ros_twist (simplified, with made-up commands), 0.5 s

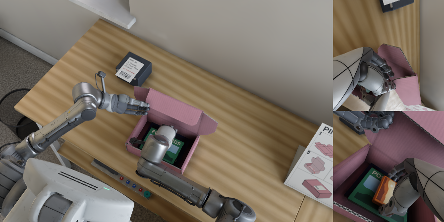R 533 48 44, 1 7 -100, 100 1 1, 69, tips 11 7 134, 25 92 135, 6 93 135, -12 93 132. L 586 142 181, 29 -96 0, -36 -11 93, 14, tips 16 -34 135, 25 -64 136, 7 -65 136, -11 -63 132. Base. Camera 1 -203 1323, 46 20 -87, 45 -89 3

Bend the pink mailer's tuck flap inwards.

right_twist: {linear: {x: 0.000, y: 0.000, z: 0.000}, angular: {x: 0.00, y: 0.00, z: 0.00}}
right_gripper: {position: 0.054}
right_thumb: {thumb_x: 0.000, thumb_y: 0.002, thumb_z: 0.000}
right_index: {index_x: 0.000, index_y: 0.000, index_z: 0.000}
right_middle: {middle_x: 0.000, middle_y: 0.000, middle_z: 0.000}
right_ring: {ring_x: 0.000, ring_y: 0.000, ring_z: 0.000}
left_twist: {linear: {x: -0.023, y: 0.042, z: 0.035}, angular: {x: 0.04, y: -0.03, z: -0.07}}
left_gripper: {position: 0.026}
left_thumb: {thumb_x: -0.002, thumb_y: 0.012, thumb_z: -0.003}
left_index: {index_x: -0.001, index_y: -0.011, index_z: -0.001}
left_middle: {middle_x: 0.000, middle_y: -0.008, middle_z: -0.002}
left_ring: {ring_x: 0.000, ring_y: -0.013, ring_z: 0.000}
cmd_vel: {linear: {x: 0.000, y: 0.000}, angular: {z: 0.000}}
